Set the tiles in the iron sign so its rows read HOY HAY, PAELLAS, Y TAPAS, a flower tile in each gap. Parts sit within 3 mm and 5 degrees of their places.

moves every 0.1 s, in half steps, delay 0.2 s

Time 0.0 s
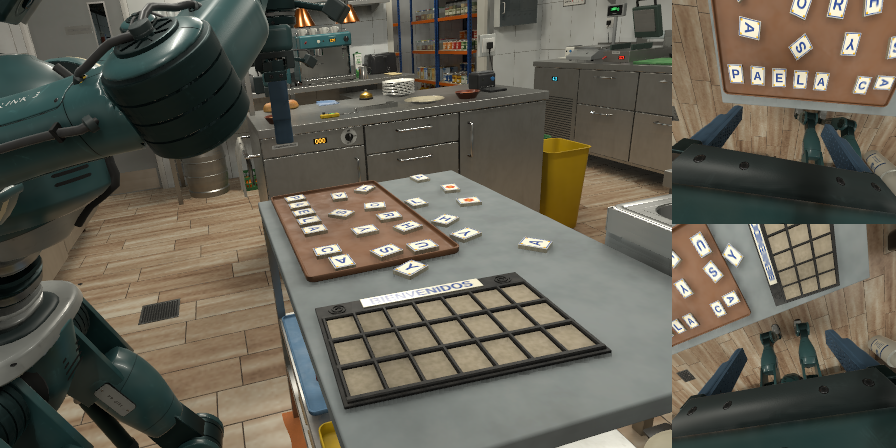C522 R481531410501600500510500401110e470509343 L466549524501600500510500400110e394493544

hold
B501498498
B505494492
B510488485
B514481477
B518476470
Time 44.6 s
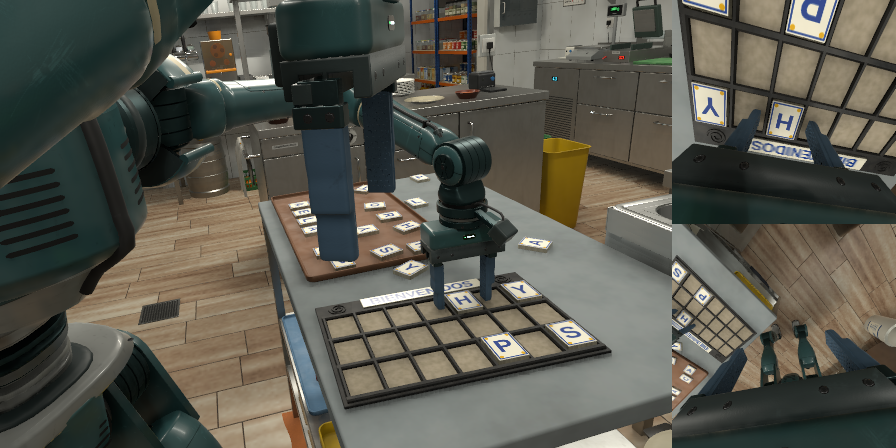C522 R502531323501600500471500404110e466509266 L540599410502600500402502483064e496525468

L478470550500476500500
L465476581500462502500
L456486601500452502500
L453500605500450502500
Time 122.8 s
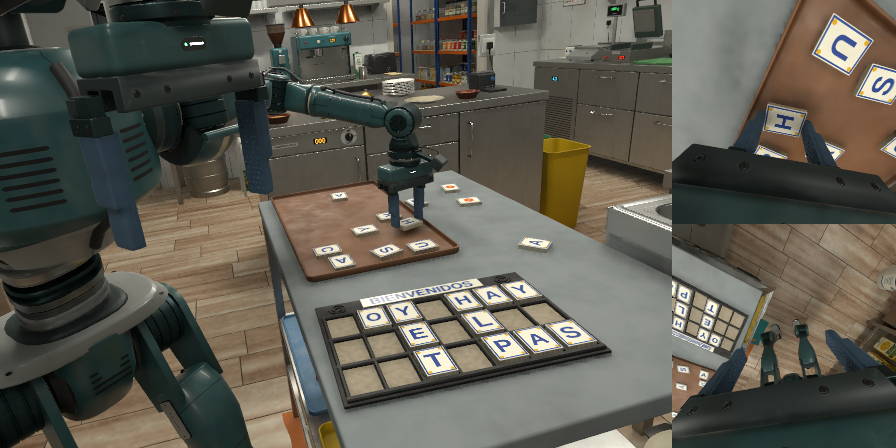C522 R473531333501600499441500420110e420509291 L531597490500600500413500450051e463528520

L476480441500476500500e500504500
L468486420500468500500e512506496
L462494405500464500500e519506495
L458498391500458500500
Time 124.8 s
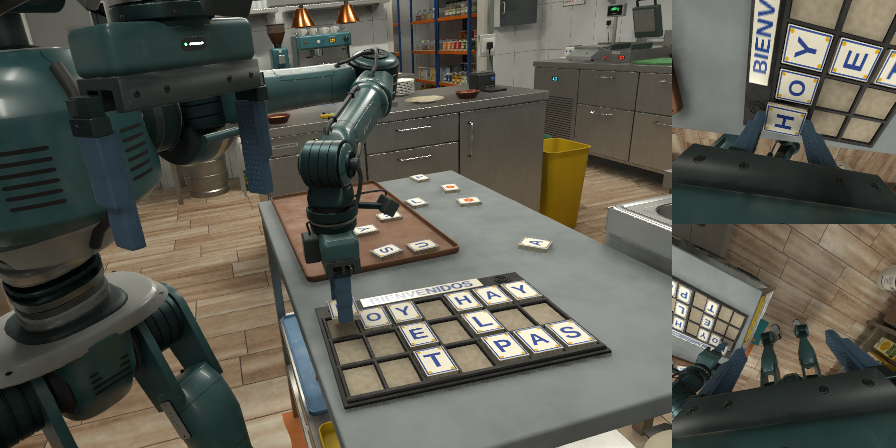C522 R473531333501600499441500420110e420509291 L494596402501600501517501401051e516522470

hold
L500500500
hold
hold
hold
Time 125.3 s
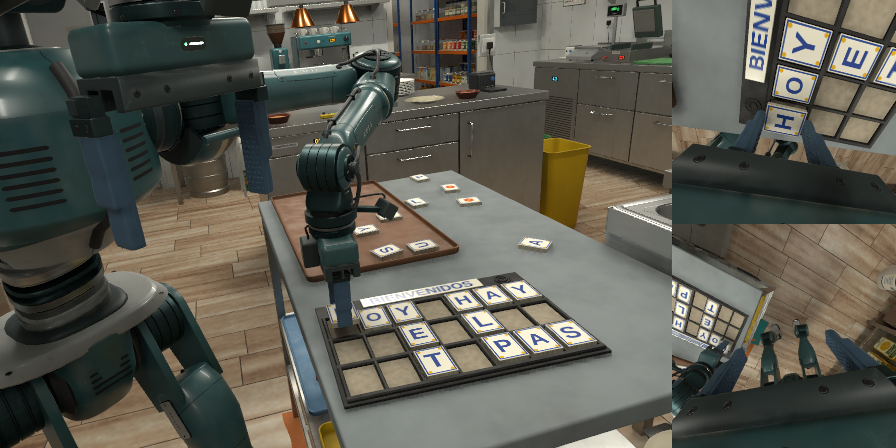C522 R473531333501600499441500420110e420509291 L494596401501600500517500401051e516522470

hold
L499506496500498498500
L497512494
L497514496
L500512498
L500510500
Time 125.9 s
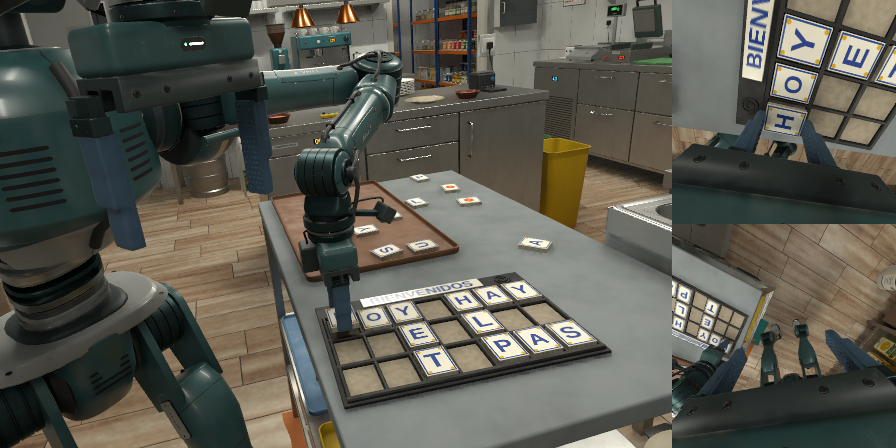C522 R473531333501600499441500420110e420509291 L494598400502600500518500402051e517523468

L500508500
L500506500
L500506500
hold
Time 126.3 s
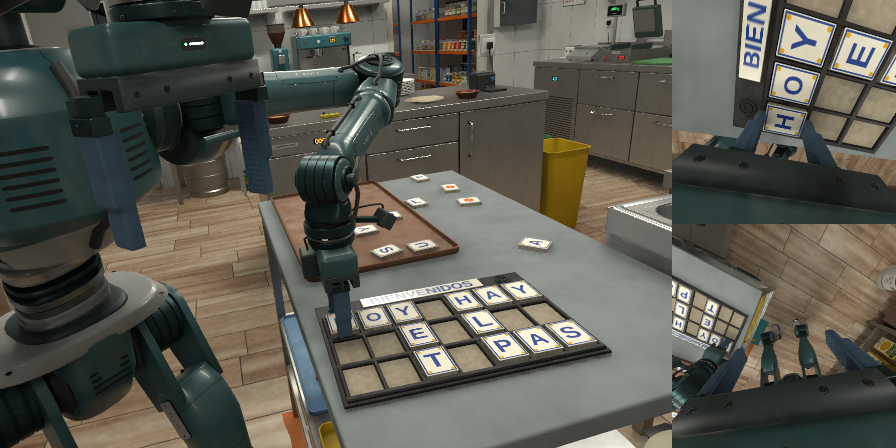C522 R473531333501600499441500420110e420509291 L494600400502600500518500402051e517524468

L500502500
hold
hold
L500502500500500500514
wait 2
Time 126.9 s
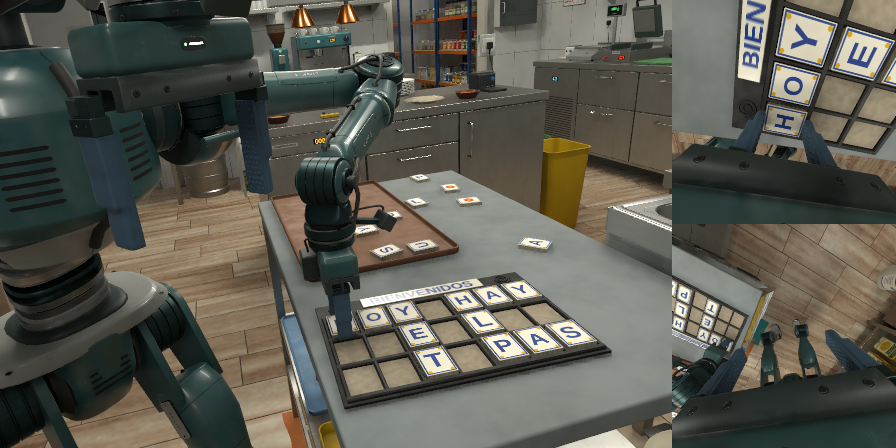C522 R473531333501600499441500420110e420509291 L494600400502600500518500402051e517524468

hold
L500494500
L500484500
L505474503
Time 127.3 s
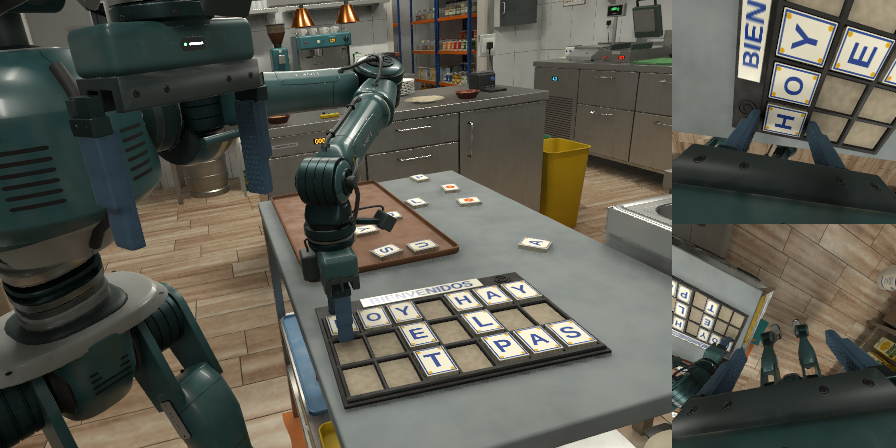C522 R473531333501600499441500420110e420509291 L494600400502600500518500402065e517524468

L510470512
L519470527
L530476544
L541482564
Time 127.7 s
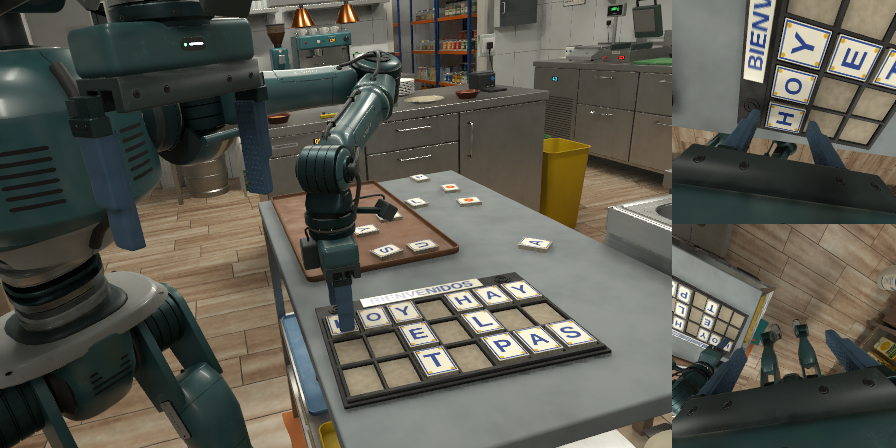C522 R473531333501600499441500420110e420509291 L495595402502600500518500402065e515522473

L546490582
L551496597
L553498609500502500500
L550500615
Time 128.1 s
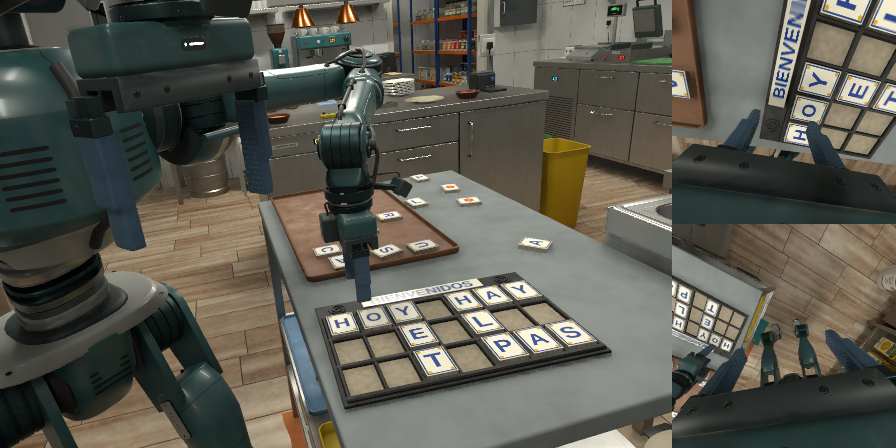C522 R473531333501600499441500420110e420509291 L505592419502600500518500402065e504522493

L542500621
L535500622e394522568
L529500625e394524558
L525500626500502500500e398522545
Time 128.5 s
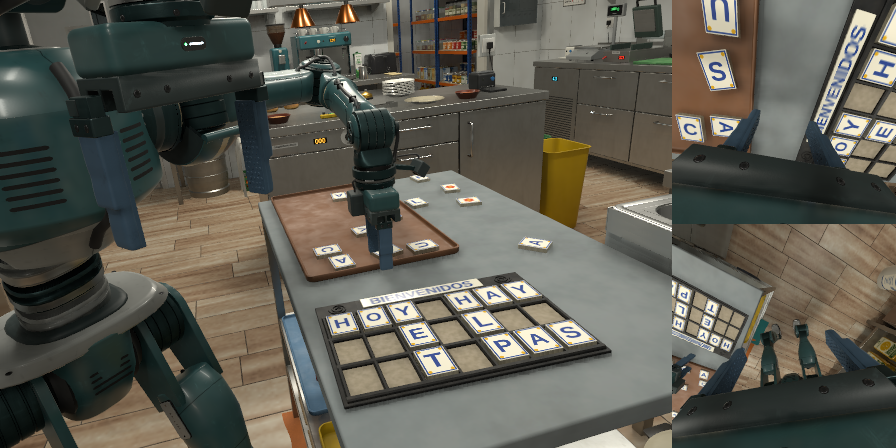C522 R473531333501600499441500420110e420509291 L514591441501600499517499401065e482525512

L517500629e404512534
L511500626502502500500e413510525
L505500627e418508518
L499500628e421506513
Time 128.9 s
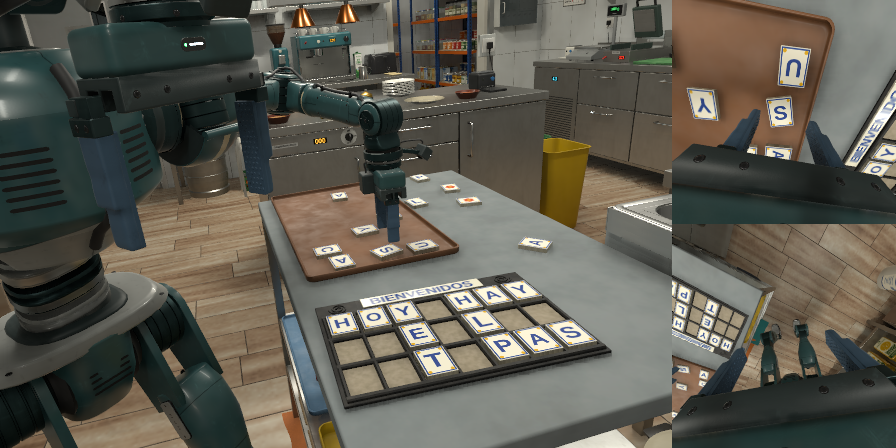C522 R473531333501600499441500420110e420509291 L519591468501600499516499401065e461529520

L491500629e428502508
L485500628502502500500e432500505
L479498627e440498502
L472500626e445500499
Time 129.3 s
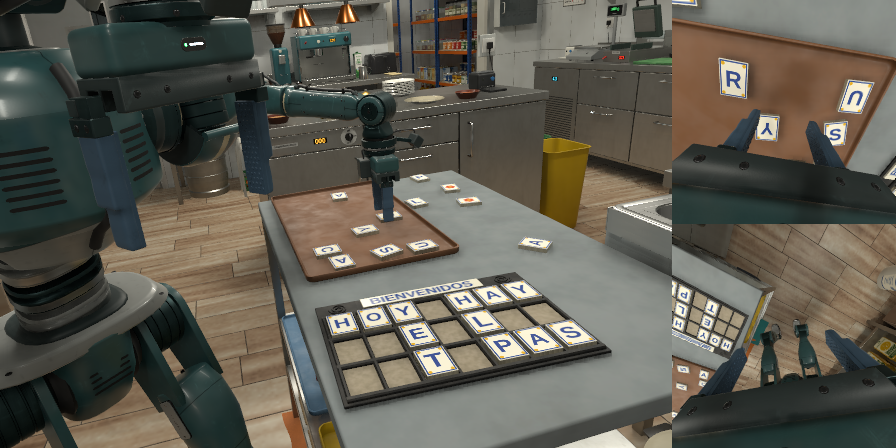C522 R473531333501600499441500420110e420509291 L518592495501600499516499401065e446530522

L468500623e455498497
L461500620500502502500e459498497
L453498619e463498496
L450500612
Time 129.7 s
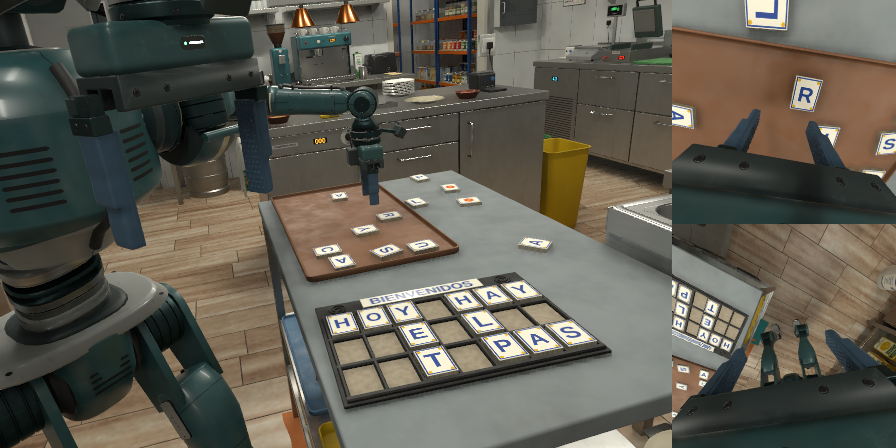C522 R473531333501600499441500420110e420509291 L511592524501600499515499401065e435529522

L450502602
L453508585
L461512567502502500500
L466514552
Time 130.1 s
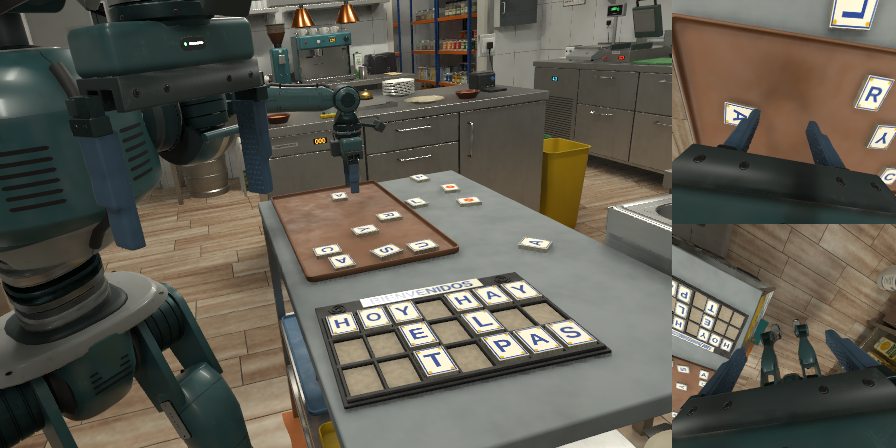C522 R473531333501600499441500420110e420509291 L502592544500600499514499401065e430529521

L476514538
L484512525
L490510514
hold
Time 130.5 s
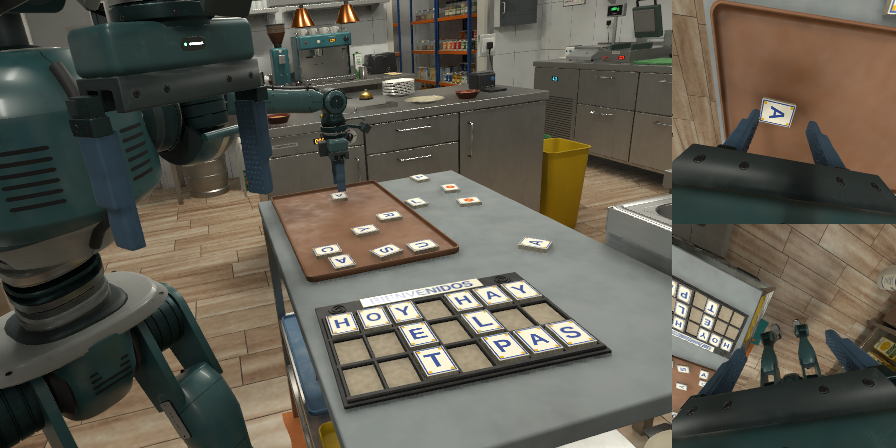C522 R473531333501600499441500420110e420509291 L496595554500600499513499401065e428530521

L498502500
hold
L500500500
hold
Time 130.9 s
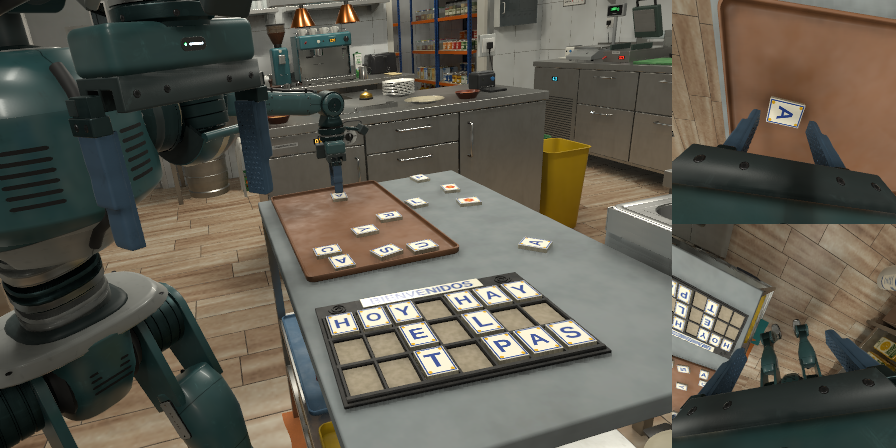C522 R473531333501600499441500420110e420509291 L494596555500600499513499401065e428530521

hold
L502512500502502502500
L502522498502504502500
L502524498
L502520500
L500514500
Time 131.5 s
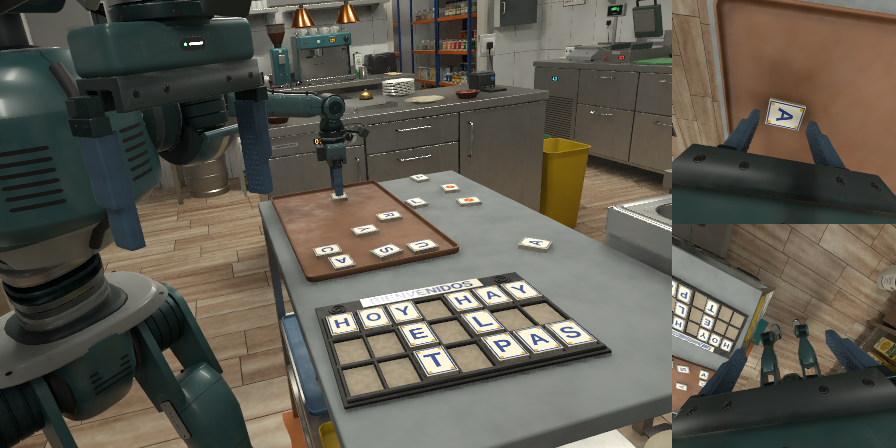C522 R473531333501600499441500420110e420509291 L495599555500600500512501401065e429531521

L500510500
hold
hold
hold
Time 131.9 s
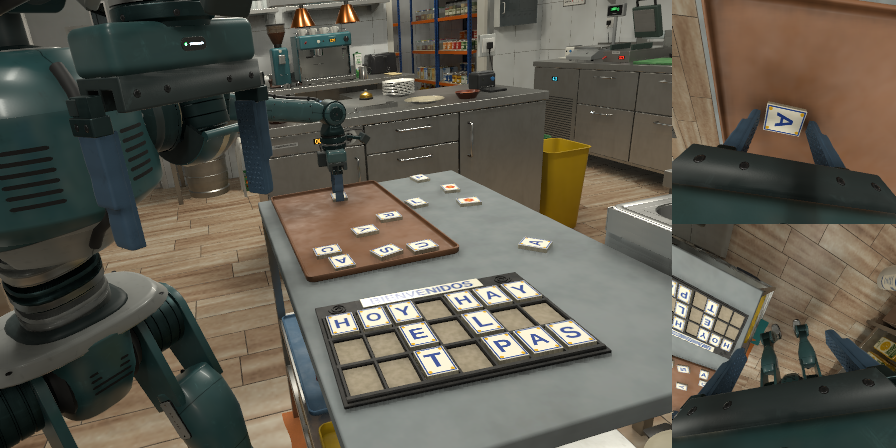C522 R473531333501600499441500420110e420509291 L495602555500600500512501401065e429532521

L500500500500500500460
L500500500500500500460
L500500500500500500460
L500500500500500500460
L500500500500500500490
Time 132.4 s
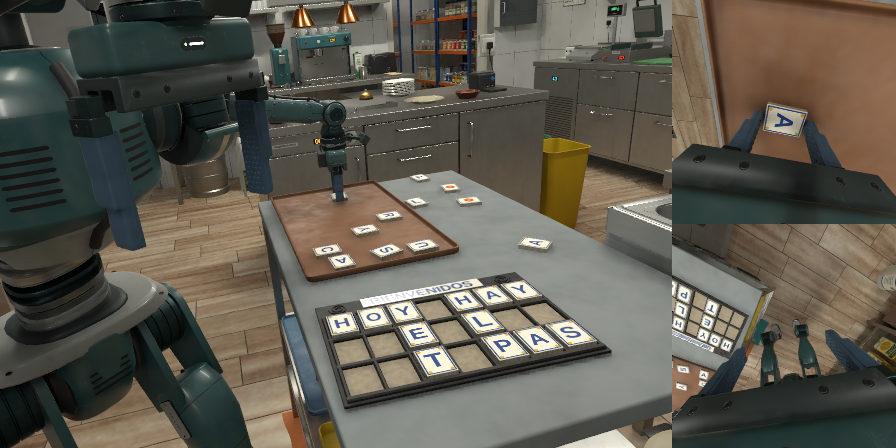C522 R473531333501600499441500420110e420509291 L495602555500600501512501401051e429532521

L500500500500500500490
L500494500500500500490
L500482500
L503470495500502500500e494496499
L508466485500508500500e496492501
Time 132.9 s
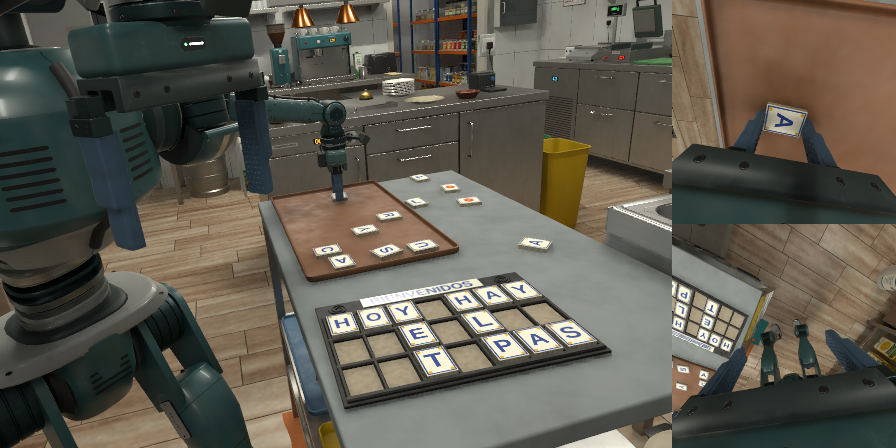C522 R473531333501600499441500420110e420509291 L495601555500600501512501401051e429531521

L517468469500516500500e500488502
L526474451498526500500
L537482431498536500500
L544490414500546500500
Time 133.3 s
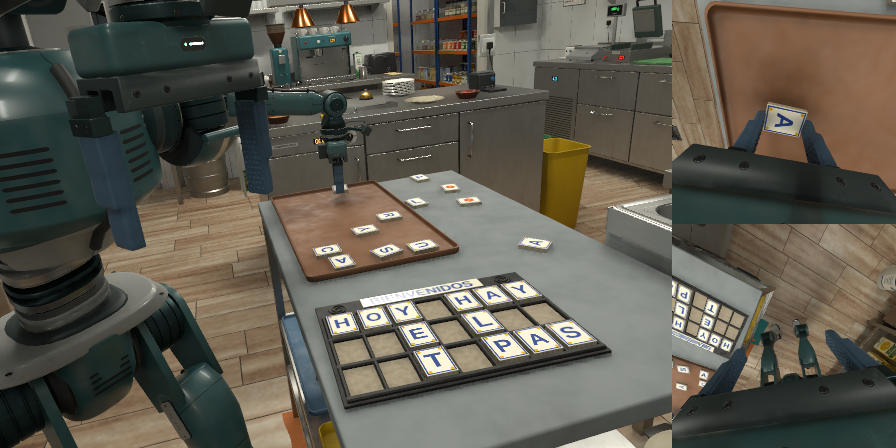C522 R473531333501600499441500420110e420509291 L497594551500600501504501400051e429529521

L550496396500556502500
L554500386498560502500e533502505
L553502380498562500500e545506505
L551502378498564500500e556498505
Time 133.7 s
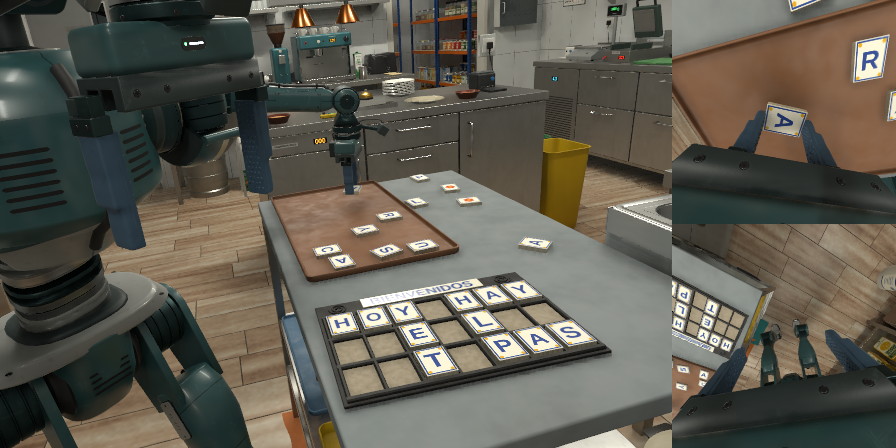C522 R473531333501600499441500420110e420509291 L507592531499600501468501405051e434528522

L546502377498564502500e561494504
L546500375498564500500e569498501
L542500375498562500500e578500495
L539502372498562500500e589498489
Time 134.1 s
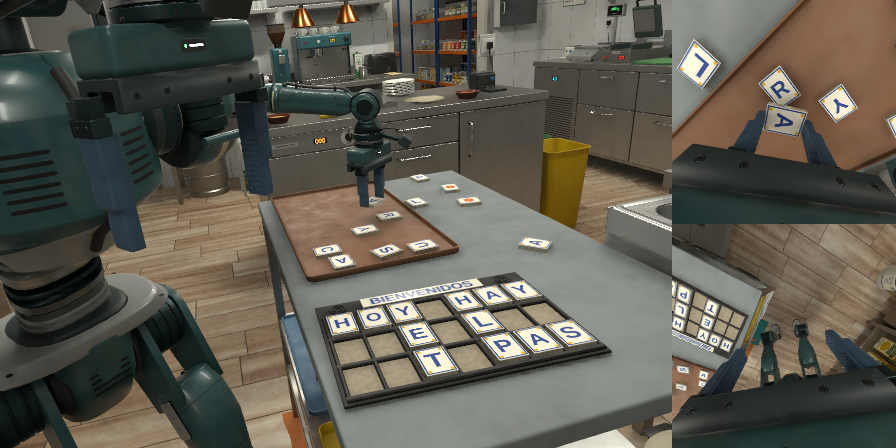C522 R473531333501600499441500419110e420509291 L517592505499600501429500429051e447527523

L537500372498562500500e593492485
L534504373500564500500e601492475
L531502371500564500500e604496466
L529500369498564500500
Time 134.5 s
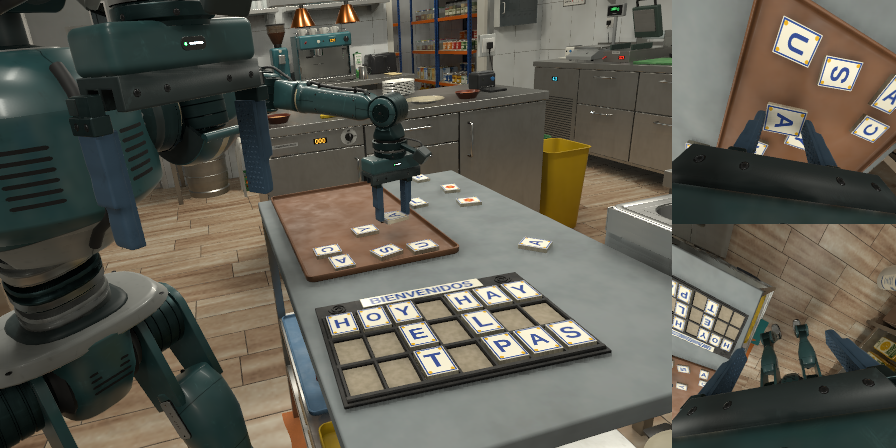C522 R473531333501600499441500420110e420509291 L526593475500600502403500474051e466526519

L527500370498564500500
L523502372498562500500
L521502371498562500500
L519500369500562500500
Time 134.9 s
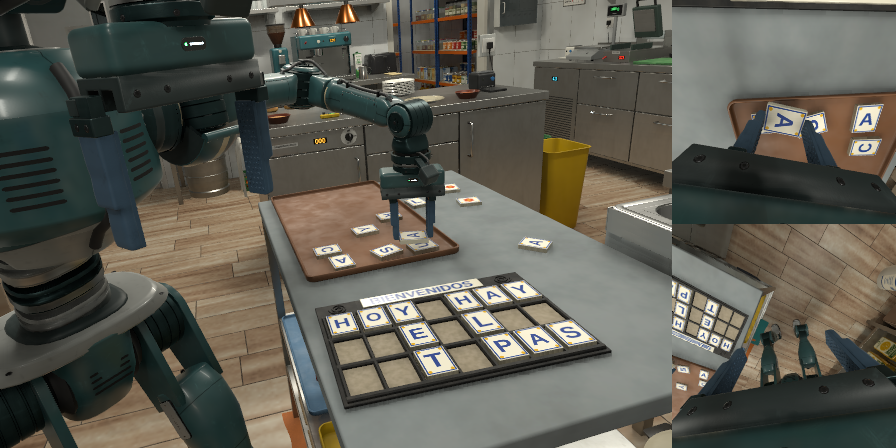C522 R473531333501600499441500420110e420509291 L530593451500600502401500515051e489524508

L516500367500562500500
L512500368498562500500
L509500369498564500500e567490393
L506500367498564498500e560488385
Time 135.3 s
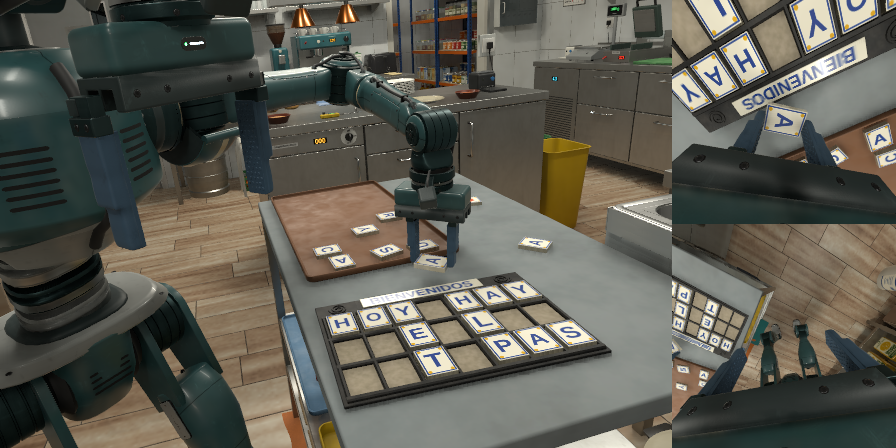C522 R473531333501600499441500420110e420509291 L534593420500600502421499562051e508523488

L505502371498560498500
L503504384498554500500
L500506401498548500500
L501508419498540498500
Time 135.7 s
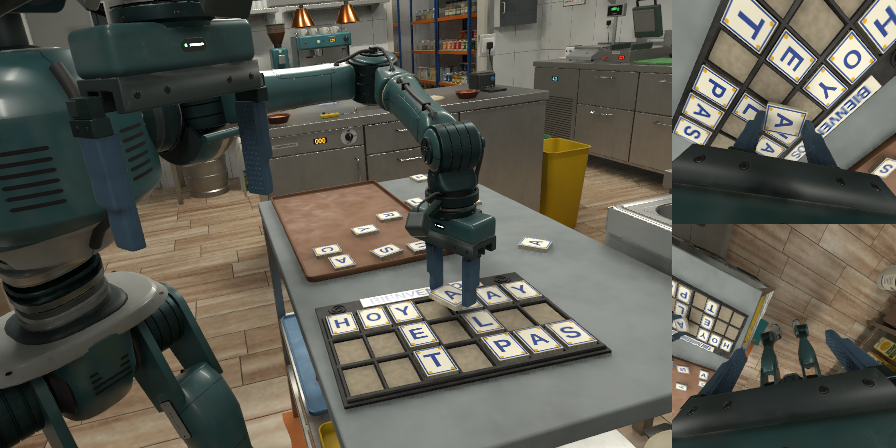C522 R473531333501600499441500420110e420509291 L535593396501600501451499587051e518521464

L500510437500530498500
L498510454500522500500
L499508470500514500500
L499508484498508500500
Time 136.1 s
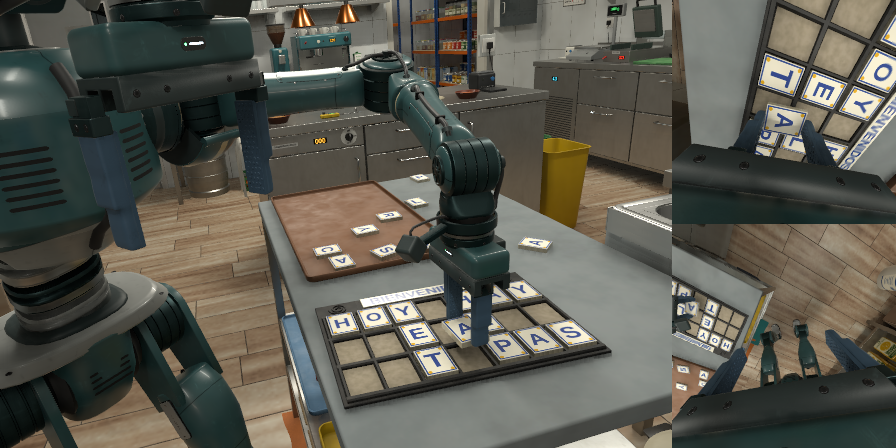C522 R473531333501600499441500420110e420509291 L534595380502600501477499597051e520523450

hold
L500502498
hold
hold
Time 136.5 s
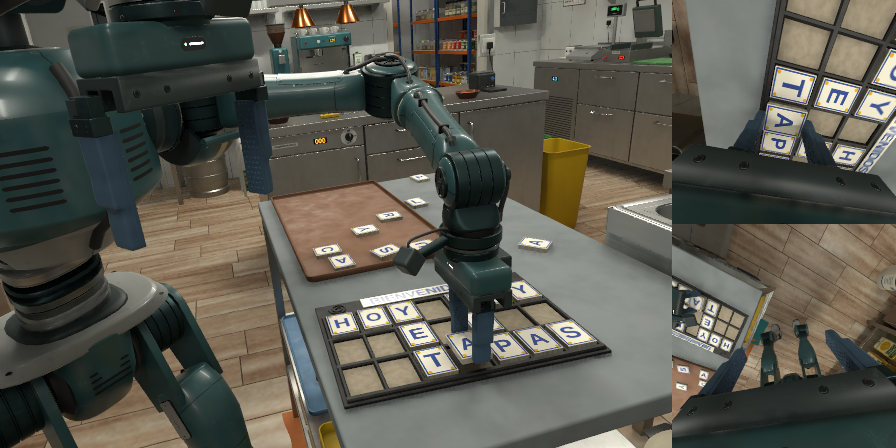C522 R473531333501600499441500420110e420509291 L534596376501600500482500598051e520524448

hold
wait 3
L503502504500502500500
L505506505
L505510503
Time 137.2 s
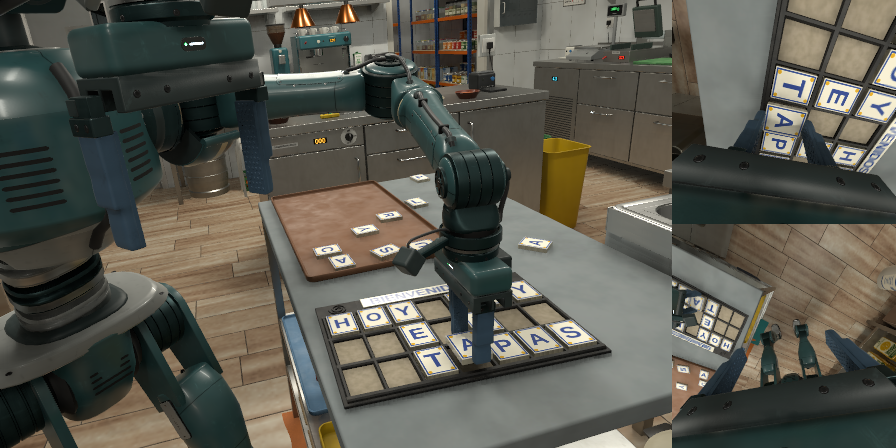C522 R473531333501600499441500420110e420509291 L534596377501600500483500599051e520524448

L502512500
L500510500
L500508500
L500508500
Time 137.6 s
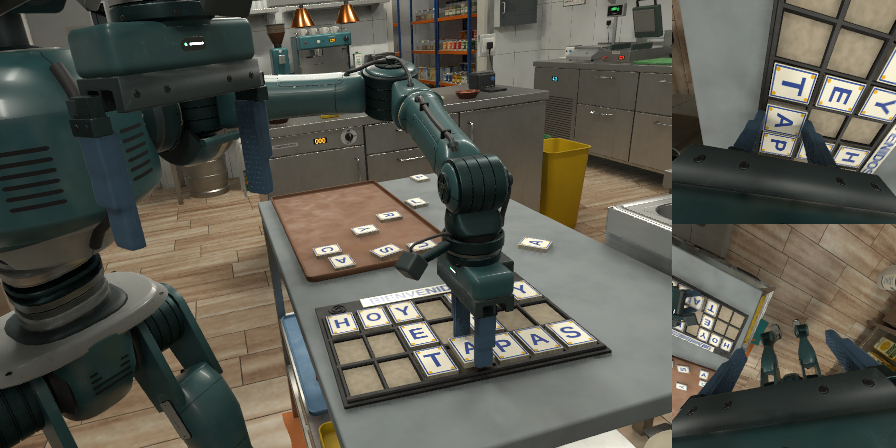C522 R473531333501600499441500420110e420509291 L535598377501600500483500599051e520525448

L500508500
Le500492500
hold
hold
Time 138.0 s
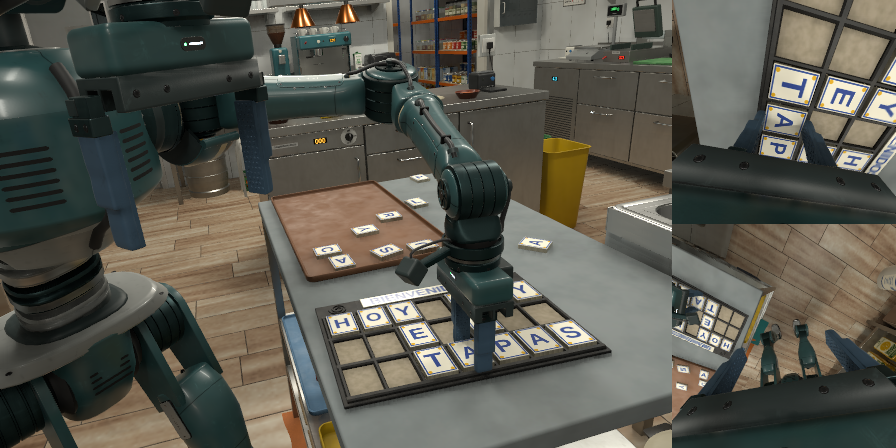C522 R473531333501600499441500420110e420509291 L535600377501600500483500598051e520525448

hold
L500500500500502500514
L500500500500502500508
L500500500500500500500
hold
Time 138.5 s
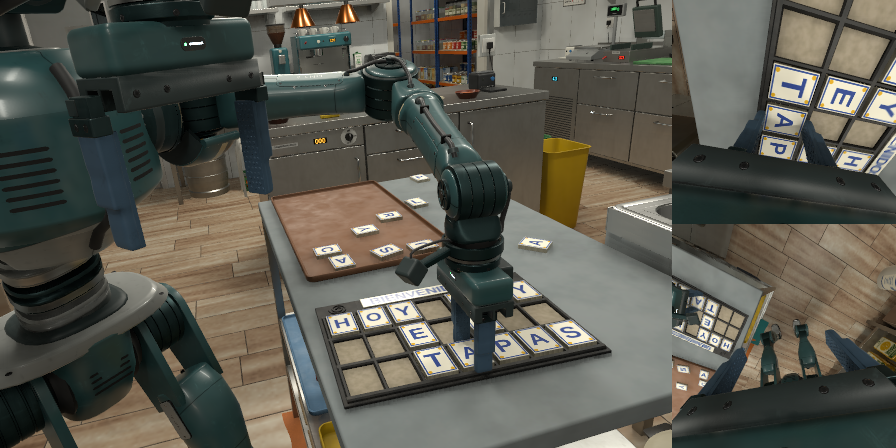C522 R473531333501600499441500420110e420509291 L535600377501600500483500599059e520525448

L500494500
L500484500
L499474504
L496470515500498500500
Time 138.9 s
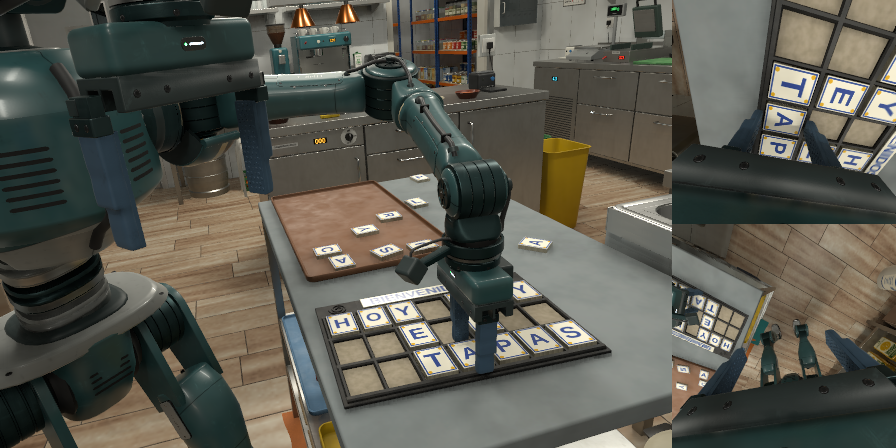C522 R473531333501600499441500420110e420509291 L535598377501600500483500599059e520524448

L493472534500496500500
L488476553500494500500
L484482576500492500500
L479490595500488502500
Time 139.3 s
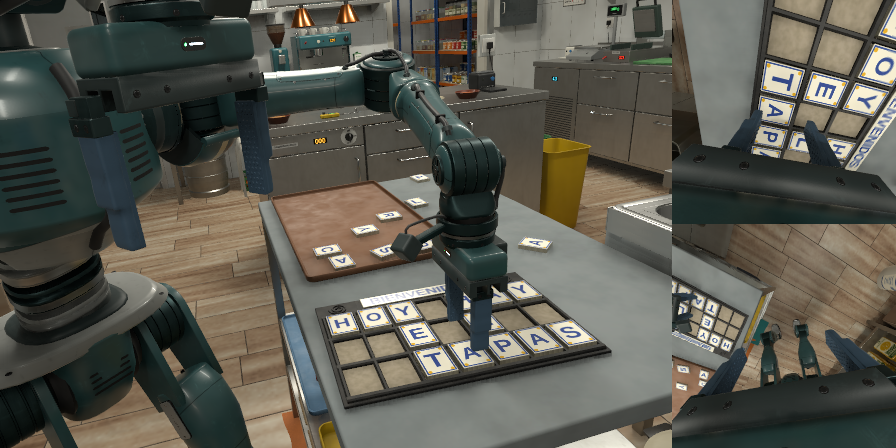C522 R473531333501600499441500420110e420509291 L533592385502600500480501598059e520521456

L476494611500488502500
L474498622500486502500
L471498629502486500500
L471500631502486500500
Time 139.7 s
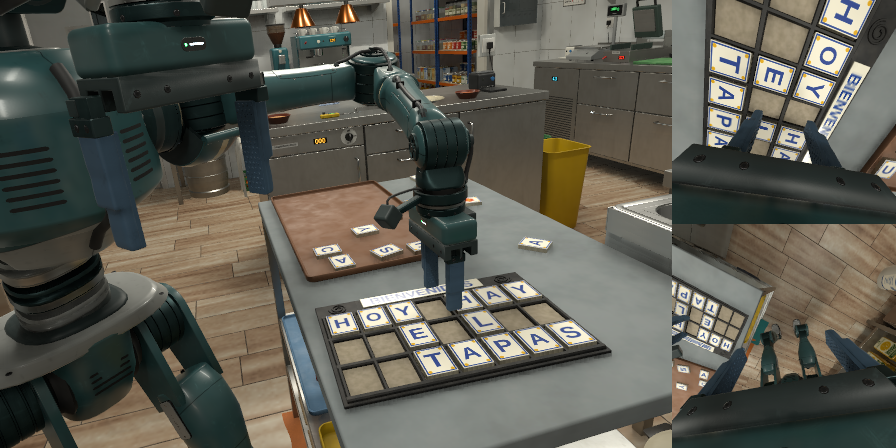C522 R473531333501600499441500420110e420509291 L528591409501600499471501596059e513521478

L471500629500486502500
L473500628500484502500
L474500624502486502500
L476502613502488502500
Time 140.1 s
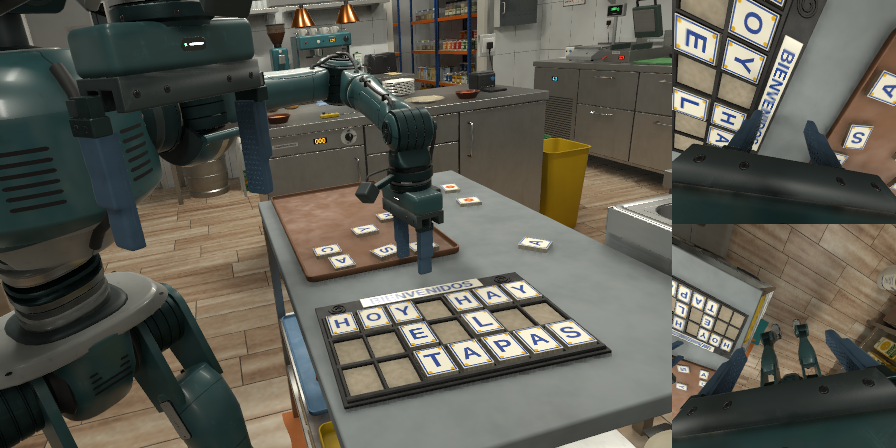C522 R473531333501600499441500420110e420509291 L523591433501600499462501592059e495523503

L478506597502490502500e408512556
L483512580500490500500e420516542
L488516563500492500500
L489514546
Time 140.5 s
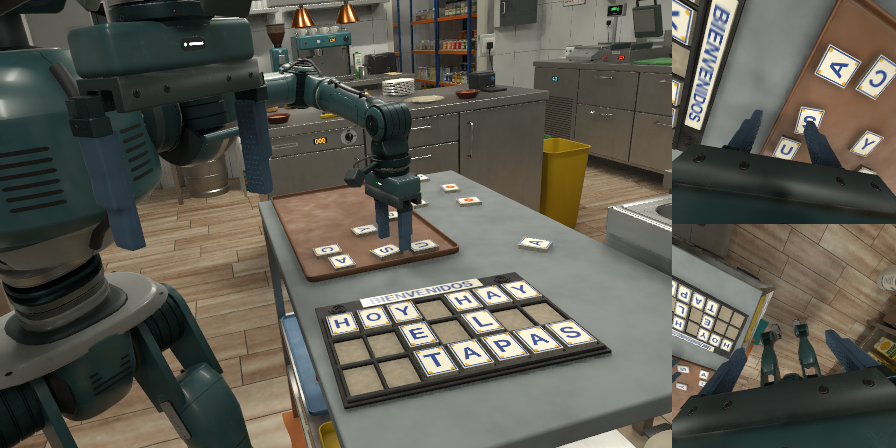C522 R473531333501600499441500420110e420509291 L519592454501600500454500589059e476526515

L493512530502496500500
L497508517
L499506508
hold
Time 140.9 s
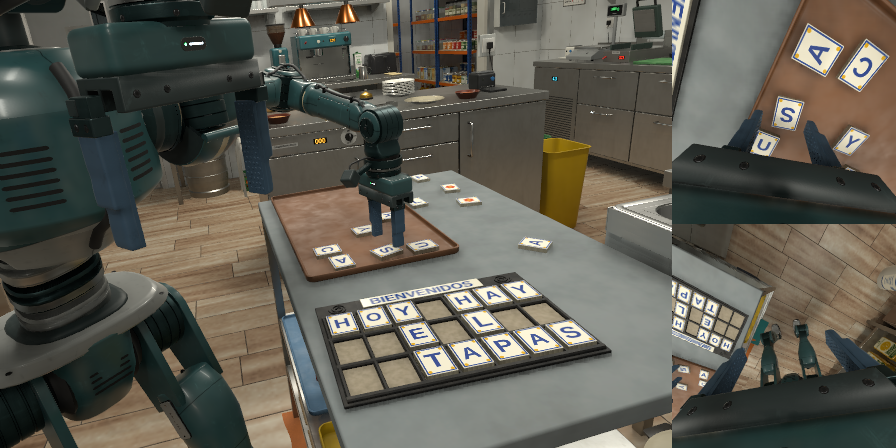C522 R473531333501600499441500420110e420509291 L518595462501600500452500588059e469526518

hold
hold
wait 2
L498512500498500502493
L498522500498502502500
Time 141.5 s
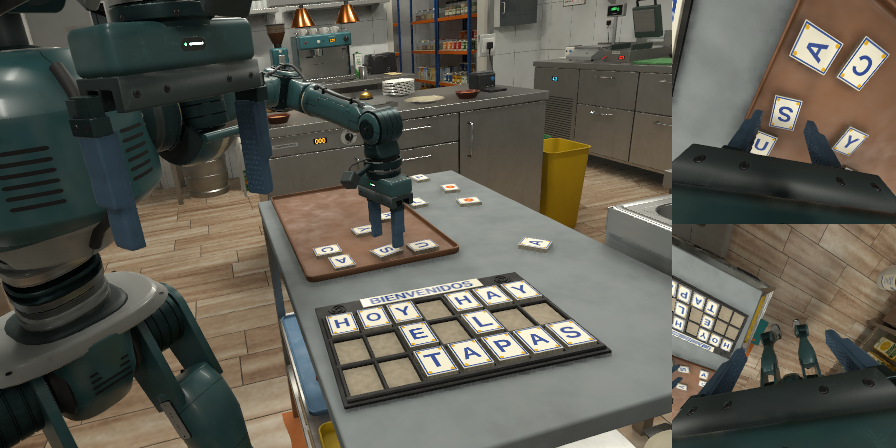C522 R473531333501600499441500420110e420509291 L518595462501600501452500588059e469526518

L498524500
L500518500
L500514500
L500510500
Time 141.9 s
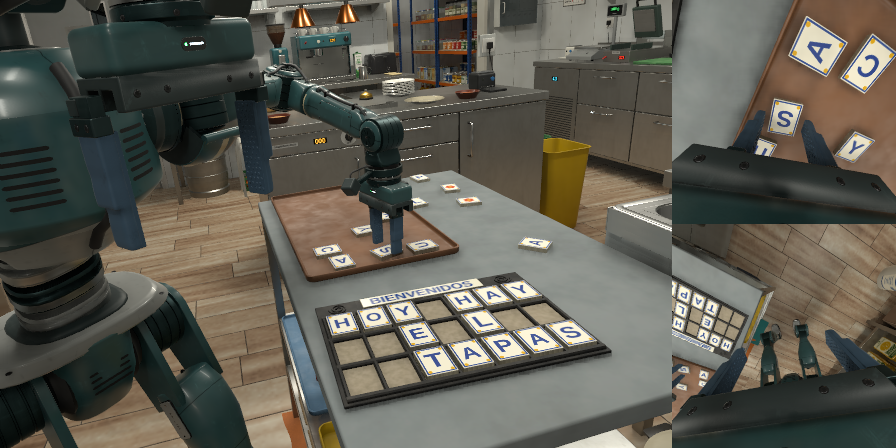C522 R473531333501600499441500420110e420509291 L517600462500600500452500588052e470526518

hold
hold
hold
L500500500500500500460
L500500500500500500460
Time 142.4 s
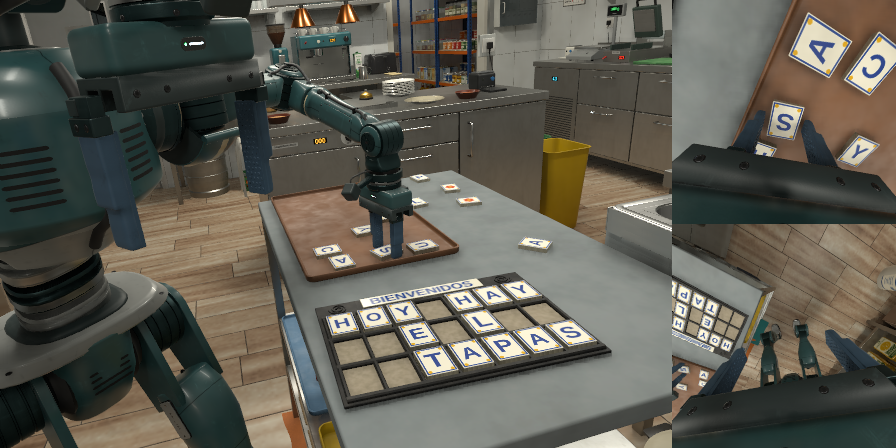C522 R473531333501600499441500420110e420509291 L517601462500600500452500588052e471526518

L500500500500500500460
L500500500500500500460
hold
hold
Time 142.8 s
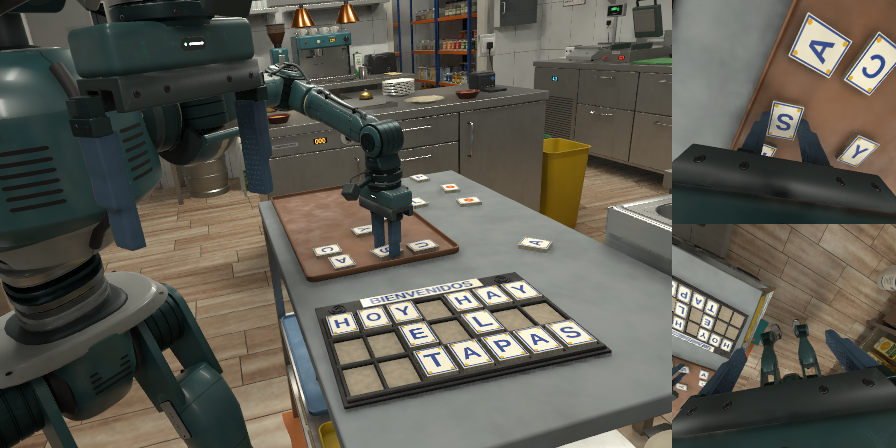C522 R473531333501600499441500420110e420509291 L517601462500600500452500588039e471526518

L500494500
L500482500
L503472495500498500500
L510468488500494500500
L520472474500486500500
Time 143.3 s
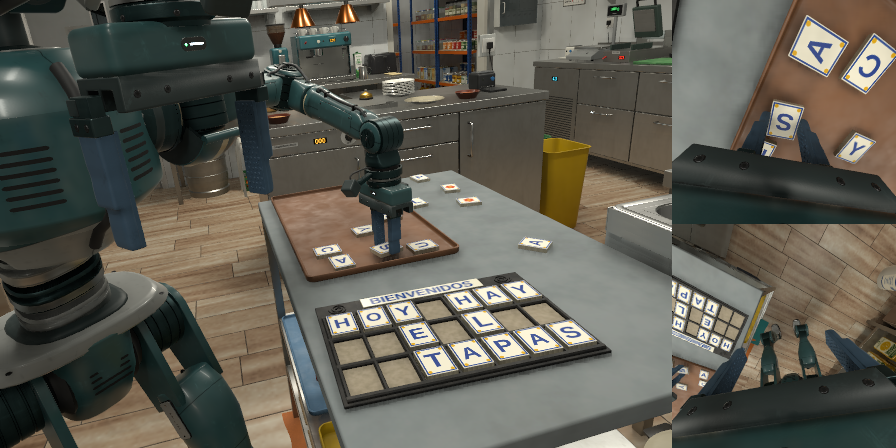C522 R473531333501600499441500420110e420509291 L517598462500600500452500588039e470526518

L532476460500476500500
L545482442500468500500
L557490430500460500500
L565496416500454500500
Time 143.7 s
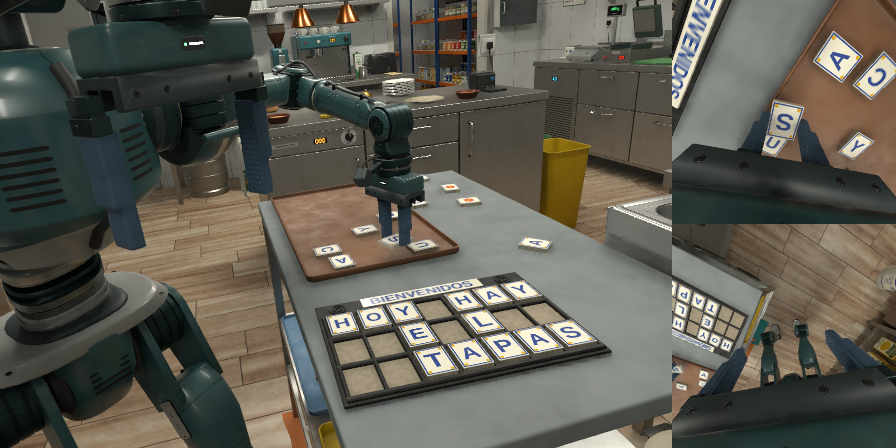C522 R473531333501600499441500420110e420509291 L524593454500600500439500579039e479525514

L572500409500450500500
L575502404500446500500
Re500502500 L575502404500446498500e584486409
L575500404502446498500
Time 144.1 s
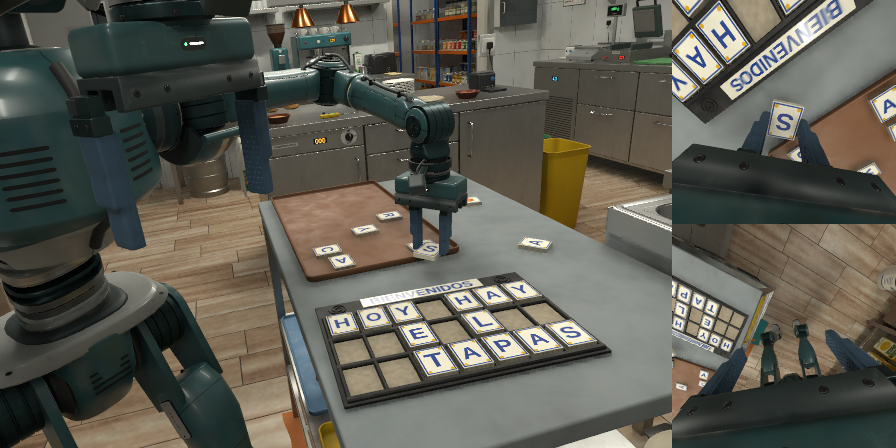C522 R473531333501600499441500420110e420509291 L538592435499600500415499552039e500523498

L577498404502444498500
L572502409500448498500
L567504416500452498500
L559508427500458498500e532504412
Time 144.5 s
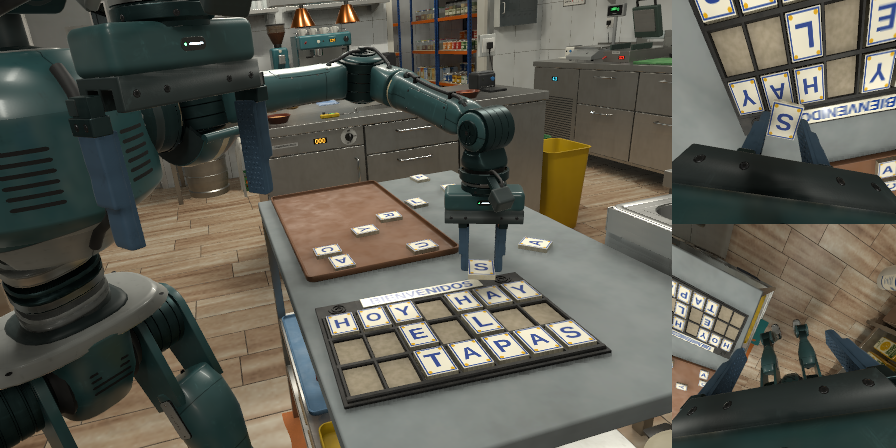C522 R473531333501600499441500420110e420509291 L555592412500600500401500511039e514521476

L549510441500466498500e522504425
L537512455500474498500e514506441
L527510467500482498500e509506456
L519508479500488498500
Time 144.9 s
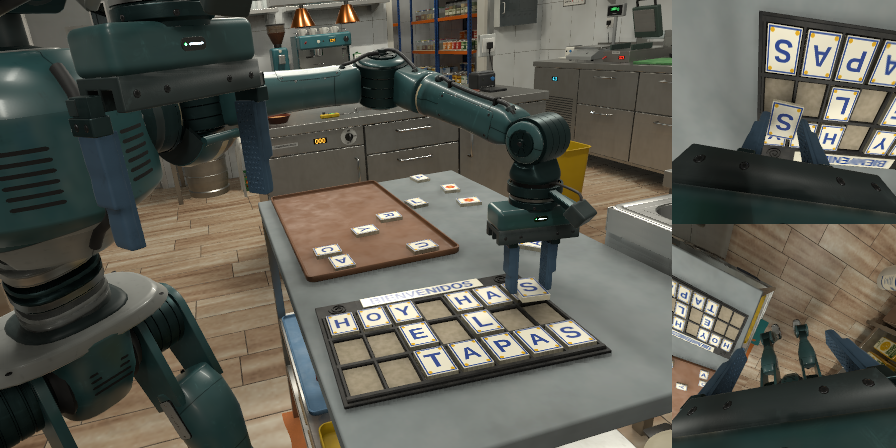C522 R473531333501600499441500420110e420509291 L564594401500600500401500489039e519522460

L511506490500492498500
L505504495
hold
hold
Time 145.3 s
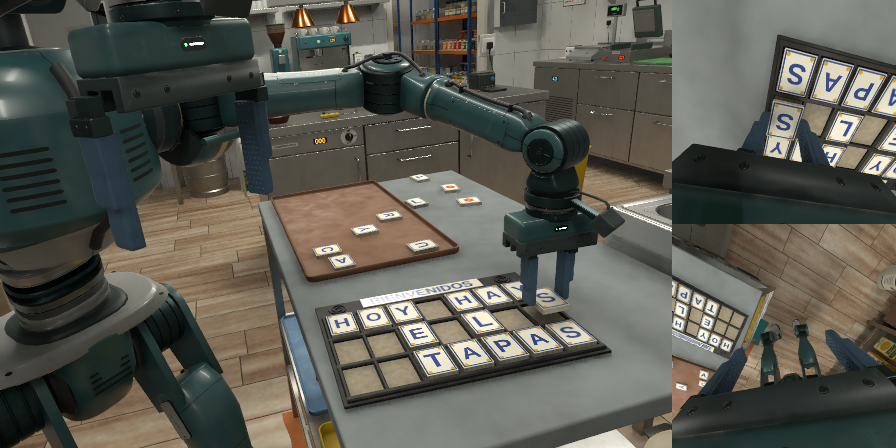C522 R473531333501600499441500420110e420509291 L567595398501600499401501483039e520523455

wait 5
L496508503
L494514503500498500500
L496516503
L498512500
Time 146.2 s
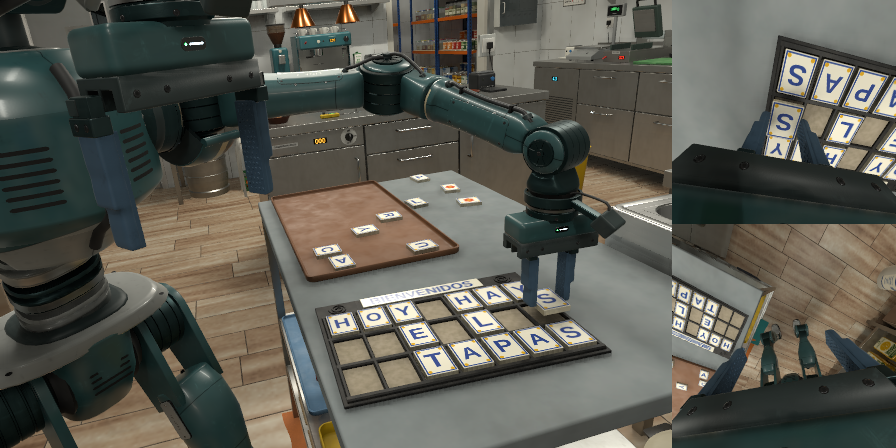C522 R473531333501600499441500420110e420509291 L566596398501600500401501483039e520524455

L500510500
L500508500
L500506500
L500506500
